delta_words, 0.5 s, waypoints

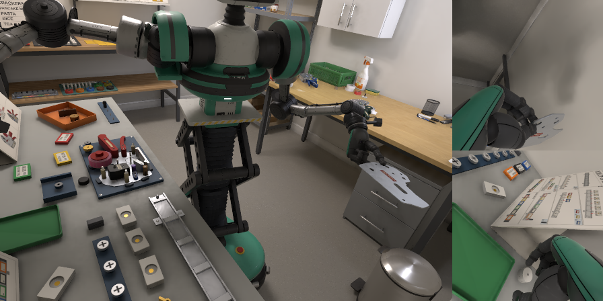R -514 459 409, -17 98 -10, 56 1 -83, 27, tips 15 18 125, 15 76 125, 7 44 74, -10 40 66, -22 39 60. L 504 409 686, 20 -9 -98, 15 -98 12, 0, tips 16 -42 124, 24 -53 125, 7 -53 125, -10 -43 56, -22 -42 51. Base. Camera 537, 5 51 86, 100 -10 0

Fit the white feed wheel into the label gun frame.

R left 28 down 11 near 65 tipnear 1 cw 3t500500500i500500500m500500499r500500500l500500500 L right 0 tipaway 0t506458473i494520489m498521487r500500500l500500500 B500500500
